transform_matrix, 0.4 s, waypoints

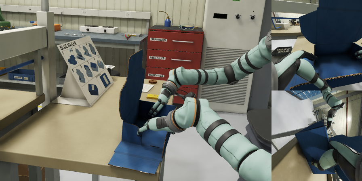R 530 -140 828, 53 15 -84, 7 97 21, 4, tips 11 32 103, 18 48 103, 3 49 105. L 490 89 860, 4 -70 -71, -99 -13 7, 81, tips 12 11 103, 20 -86 105, 2 -95 104. Base. Camera 427 947 1255, 15 -94 -29, -98 -17 4
right matrix: -0.846 0.067 0.529 0.530 0.168 0.975 0.146 -0.140 -0.506 0.212 -0.836 0.828; gripper: 0.004; thumb: 0.011 0.032 0.103; index: 0.018 0.048 0.103; middle: 0.003 0.049 0.105
left matrix: 0.138 -0.989 0.044 0.490 -0.701 -0.129 -0.701 0.089 0.699 0.066 -0.712 0.860; gripper: 0.081; thumb: 0.012 0.011 0.103; index: 0.020 -0.086 0.105; middle: 0.002 -0.095 0.104
base: 0.000 0.000 0.000

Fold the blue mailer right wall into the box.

right matrix: -0.848 0.059 0.527 0.529 0.053 0.998 -0.027 -0.140 -0.528 0.005 -0.849 0.811; gripper: 0.000; thumb: 0.013 0.047 0.097; index: 0.018 0.047 0.102; middle: 0.004 0.044 0.102
left matrix: 0.145 -0.989 0.034 0.490 -0.700 -0.127 -0.703 0.089 0.700 0.078 -0.710 0.858; thumb: 0.012 0.010 0.104; index: 0.018 -0.089 0.104; middle: 0.003 -0.090 0.104
